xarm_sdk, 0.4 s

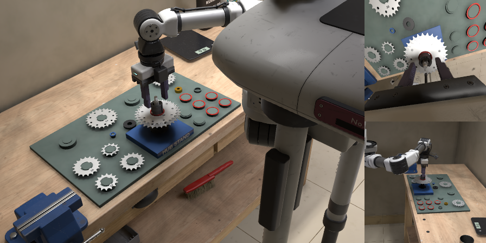R 623 0 150, 0 1 -100, -9 -100 -1, 51. Base. Camera -149 628 840, 57 -54 -62, -71 -70 -6
arm.set_servo_cartesian([622.8, 0.4, 150.4, -179.4, -0.1, -5.0])
arm.set_gripper_position(391)
base.move(0.0, 0.0, 0.0)

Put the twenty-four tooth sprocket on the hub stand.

arm.set_servo_cartesian([662.7, 14.2, 164.8, -179.5, 0.3, -5.7])
arm.set_gripper_position(700)
base.move(-0.1, 0.0, 0.0)
